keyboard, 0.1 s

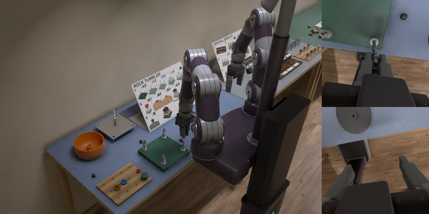R 398 913 1507, 0 100 -1, 70 0 72, 94. L 125 1075 1298, 0 100 0, 73 0 68, 17. Base. Camera 1219, 0 57 82, 100 0 0

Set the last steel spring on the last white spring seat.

L> a1 f4 x7
